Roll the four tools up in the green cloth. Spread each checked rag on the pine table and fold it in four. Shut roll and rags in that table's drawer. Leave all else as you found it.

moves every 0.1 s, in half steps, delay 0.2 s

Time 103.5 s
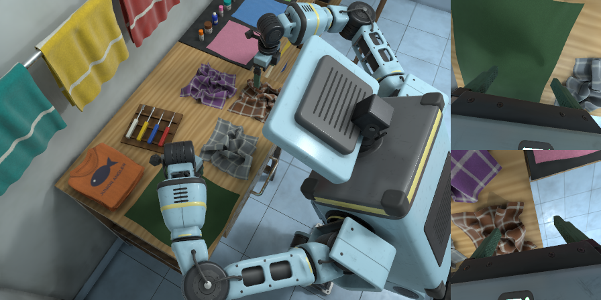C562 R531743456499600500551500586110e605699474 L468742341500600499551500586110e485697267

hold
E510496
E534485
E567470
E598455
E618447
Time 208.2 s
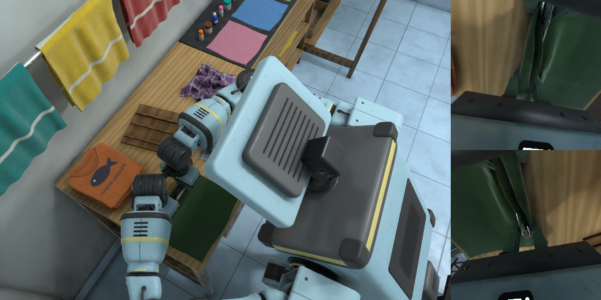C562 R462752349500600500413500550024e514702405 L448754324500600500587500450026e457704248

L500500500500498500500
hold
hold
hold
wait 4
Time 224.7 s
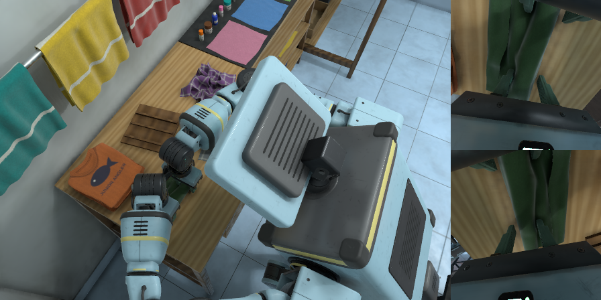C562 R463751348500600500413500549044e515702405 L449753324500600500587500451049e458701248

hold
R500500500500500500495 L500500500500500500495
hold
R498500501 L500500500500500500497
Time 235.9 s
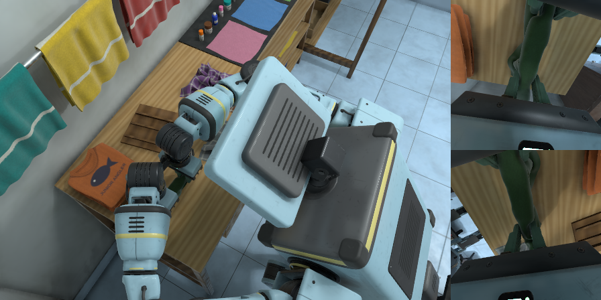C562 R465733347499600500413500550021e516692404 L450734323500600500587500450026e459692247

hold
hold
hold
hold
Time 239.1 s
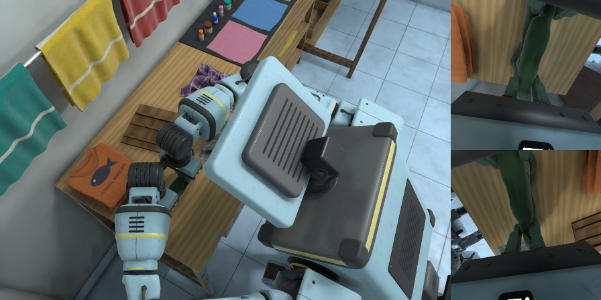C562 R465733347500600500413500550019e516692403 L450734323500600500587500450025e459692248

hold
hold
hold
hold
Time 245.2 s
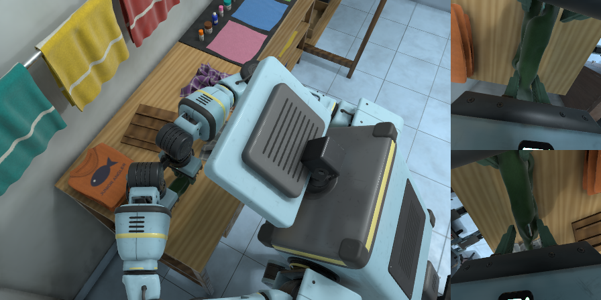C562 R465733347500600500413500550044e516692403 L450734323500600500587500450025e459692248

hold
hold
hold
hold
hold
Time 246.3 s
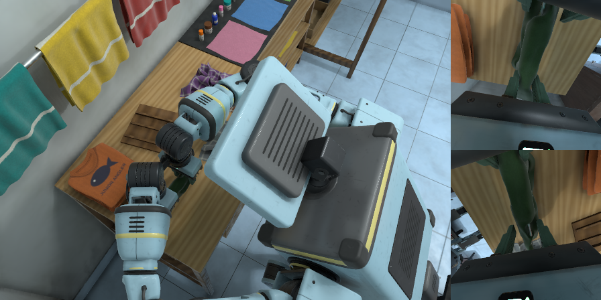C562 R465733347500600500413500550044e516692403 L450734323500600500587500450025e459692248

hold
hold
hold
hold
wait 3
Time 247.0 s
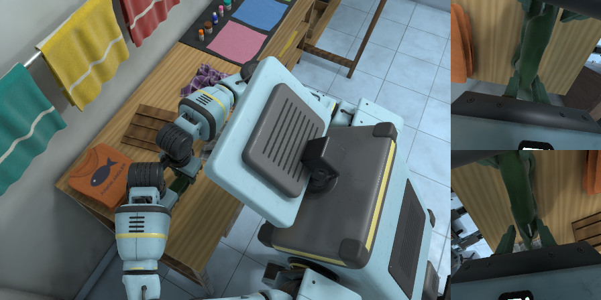C562 R465733347500600500413500550044e516692403 L450734323500600500587500450025e459692248

hold
hold
hold
hold
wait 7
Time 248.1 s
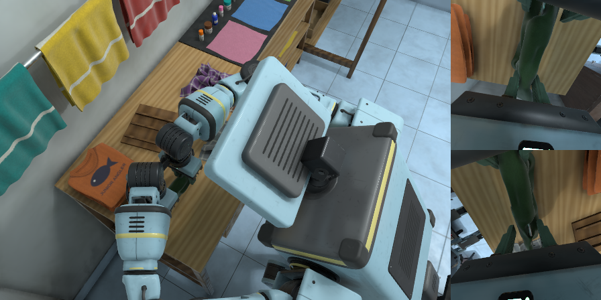C562 R465733347500600500413500550044e516692403 L450734323500600500587500450025e459692248

hold
hold
hold
hold
hold
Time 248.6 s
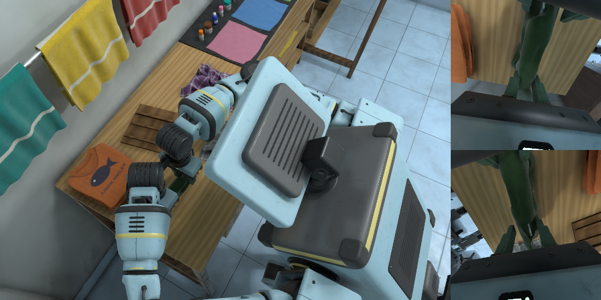C562 R465733347500600500413500550044e516692403 L450734323500600500587500450025e459692248

hold
hold
hold
hold
hold
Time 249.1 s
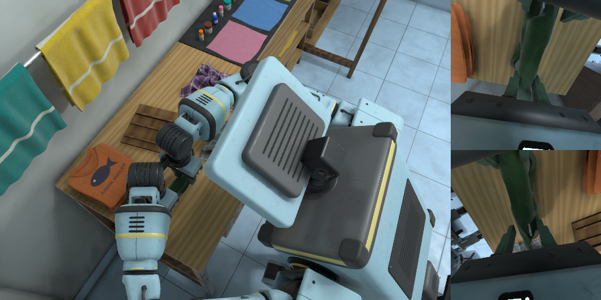C562 R465733347500600500413500550044e516692403 L450734323500600500587500450025e459692248

hold
hold
hold
hold
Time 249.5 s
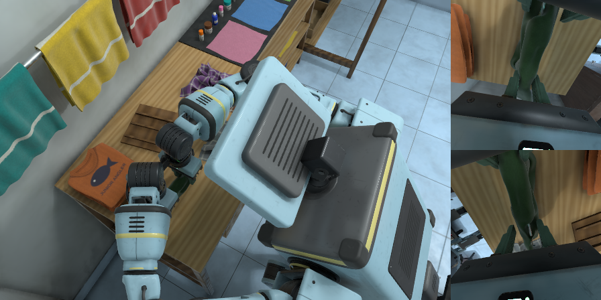C562 R465733347500600500413500550044e516692403 L450734323500600500587500450025e459692248

hold
hold
hold
hold
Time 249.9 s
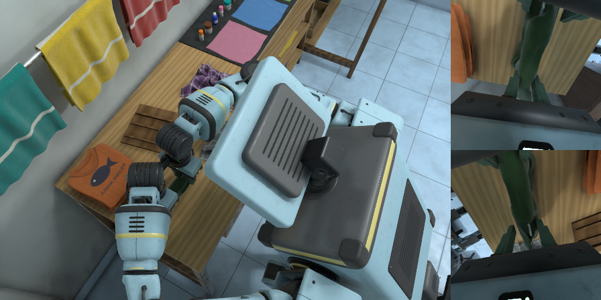C562 R465733347500600500413500550044e516692403 L450734323500600500587500450025e459692248

hold
hold
hold
hold
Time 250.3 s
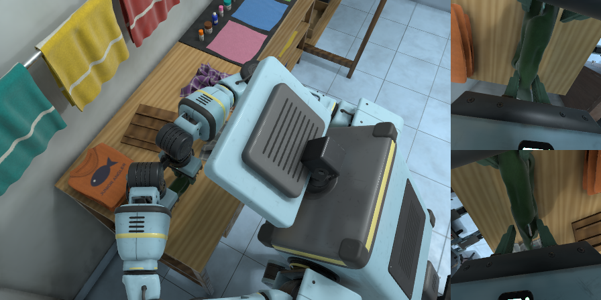C562 R465733347500600500413500550044e516692403 L450734323500600500587500450025e459692248

hold
hold
hold
hold
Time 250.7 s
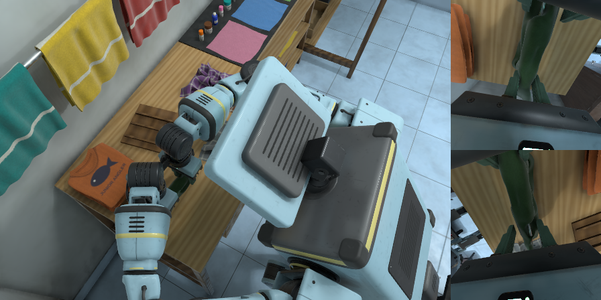C562 R465733347500600500413500550044e516692403 L450734323500600500587500450025e459692248

hold
hold
hold
hold
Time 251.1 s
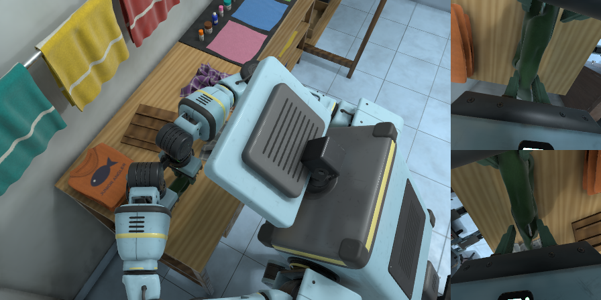C562 R465733347500600500413500550044e516692403 L450734323500600500587500450025e459692248

hold
hold
hold
hold
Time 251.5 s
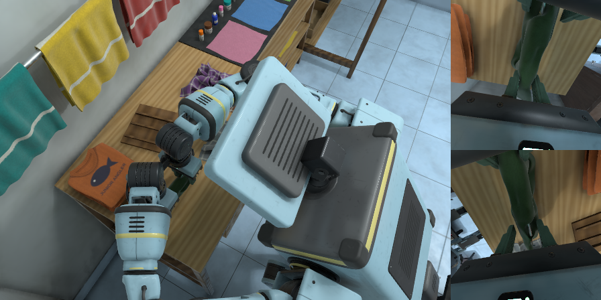C562 R465733347500600500413500550044e516692403 L450734323500600500587500450025e459692248

hold
hold
hold
hold
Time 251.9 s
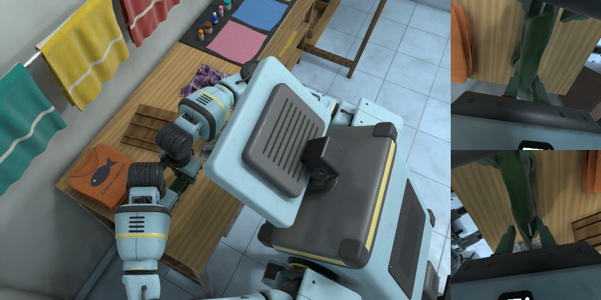C562 R465733347500600500413500550044e516692403 L450734323500600500587500450025e459692248

hold
hold
hold
hold
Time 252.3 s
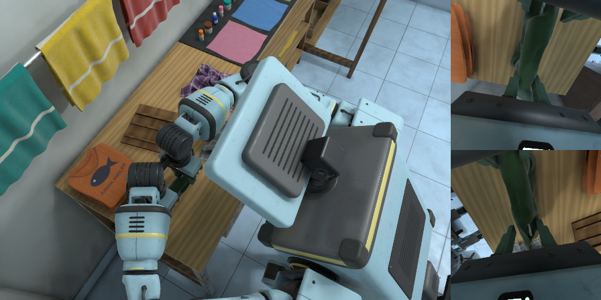C562 R465733347500600500413500550044e516692403 L450734323500600500587500450025e459692248

hold
hold
hold
hold
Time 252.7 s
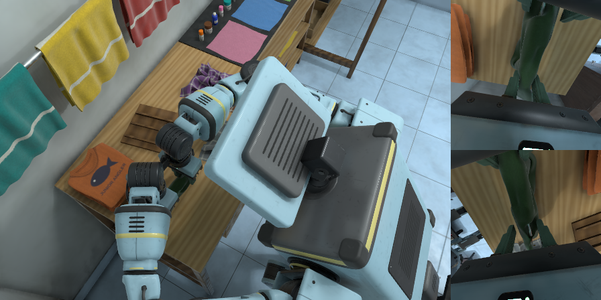C562 R465733347500600500413500550044e516692403 L450734323500600500587500450025e459692248

hold
hold
hold
hold
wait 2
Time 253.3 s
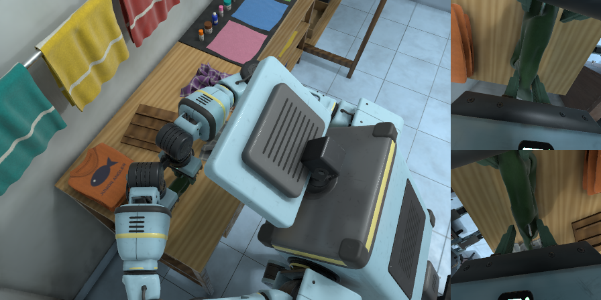C562 R465733347500600500413500550044e516692403 L450734323500600500587500450025e459692248

hold
hold
hold
hold
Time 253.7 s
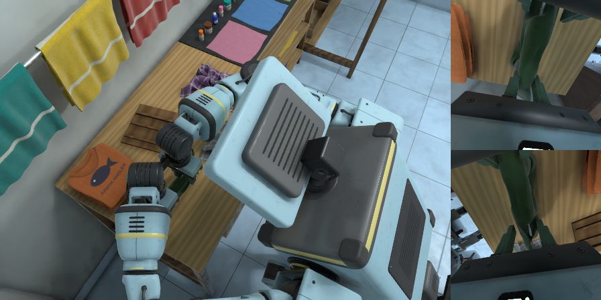C562 R465733347500600500413500550044e516692403 L450734323500600500587500450025e459692248

hold
hold
hold
hold
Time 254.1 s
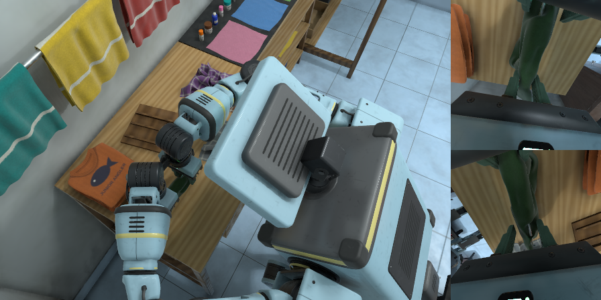C562 R465733347500600500413500550044e516692403 L450734323500600500587500450025e459692248

hold
hold
hold
hold
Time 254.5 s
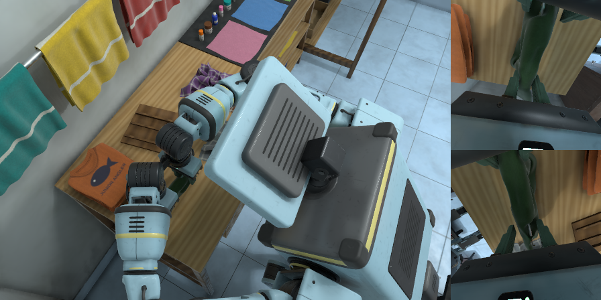C562 R465733347500600500413500550044e516692403 L450734323500600500587500450025e459692248

hold
hold
hold
hold
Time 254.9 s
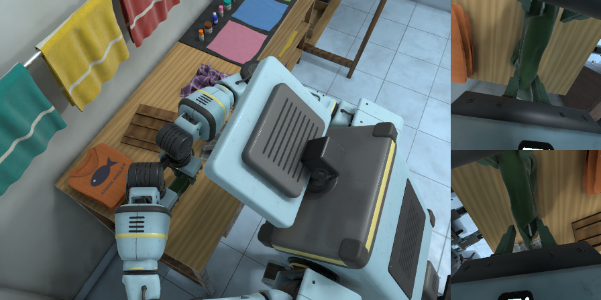C562 R465733347500600500413500550044e516692403 L450734323500600500587500450025e459692248

hold
hold
hold
hold
hold
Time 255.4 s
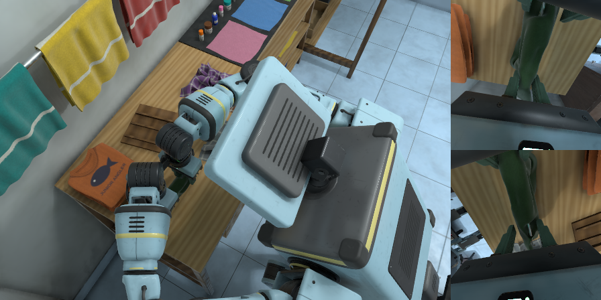C562 R465733347500600500413500550044e516692403 L450734323500600500587500450025e459692248

hold
hold
hold
hold
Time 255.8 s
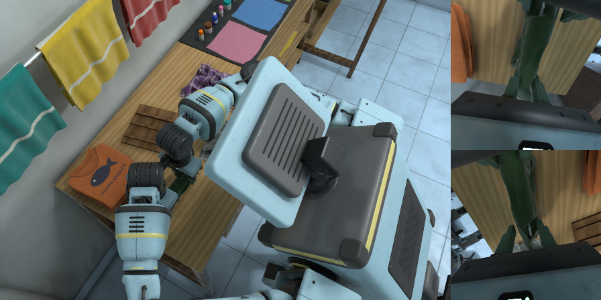C562 R465733347500600500413500550044e516692403 L450734323500600500587500450025e459692248

L500498500500500500505
hold
L498500501
R493500503 L492502506
R483504510500500500503 L484504509
R474508516 L474508516
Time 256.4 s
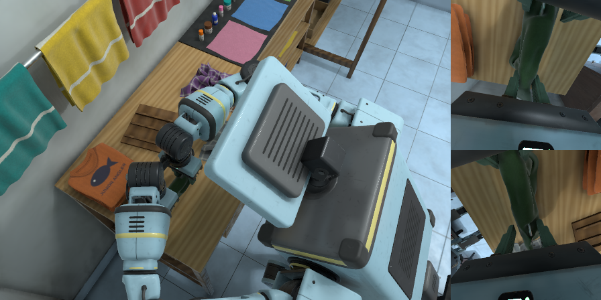C562 R465733347500600500413500550044e516692403 L450734323500600500587500450025e459692248

R469510518 L467512519
R472512517 L471514517
R479514512 L479514512
R491516504 L492514506
